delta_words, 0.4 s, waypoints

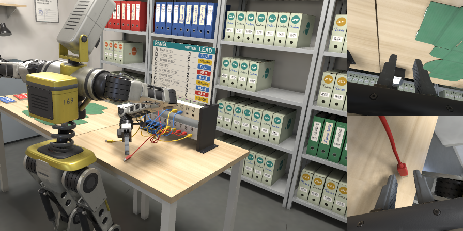R -184 605 1319, 15 66 -74, 6 -75 -66, 29. L -545 462 1687, 32 87 38, -76 0 65, 29. Base. Camera 647, 2 30 95, 100 -7 0

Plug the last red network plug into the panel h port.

R right 3 down 17 near 14 tipaway 0 L right 0
